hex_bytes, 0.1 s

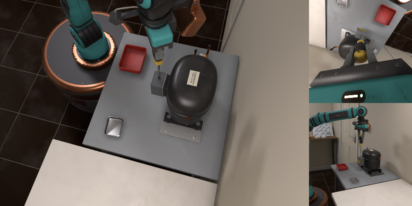R -9 552 369, 1 100 0, -30 0 95, 31. Camera 864, -2 93 37, 100 3 0

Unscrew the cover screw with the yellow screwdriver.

7FF7F58007FD7FE55FCDE
